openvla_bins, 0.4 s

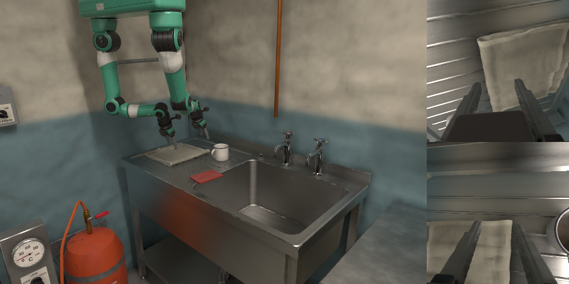R -55 -40 1815, 23 64 73, 68 43 -59, 50. L -222 16 1661, 15 71 69, -68 -43 59, 50. Base. Camera 1552, -3 -95 -32

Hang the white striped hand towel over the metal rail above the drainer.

129 155 137 128 128 128 158 129 155 137 128 128 128 159 128 128 128
